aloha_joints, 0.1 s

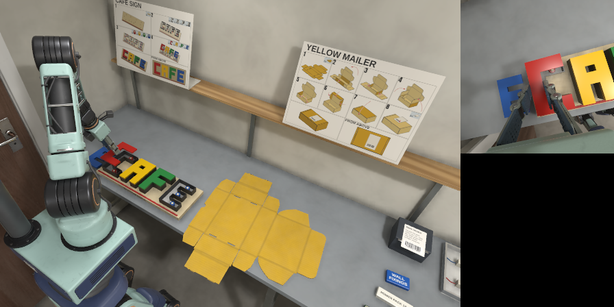R joints -45 39 9 111 -49 27 -85, 407 359 883, 33 0 -94, -1 -100 0, 31. Torso joints 394. Base. Camera -205 -566 1760, 66 35 -66, 51 -86 5
[-0.778, 0.677, 0.152, 1.930, -0.858, 0.474, -1.486, 0.22, 0.394, 0.000, 0.000, 0.000]

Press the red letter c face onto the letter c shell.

[-0.811, 0.685, 0.118, 1.970, -0.891, 0.438, -1.430, 0.14, 0.394, 0.000, 0.000, 0.000]
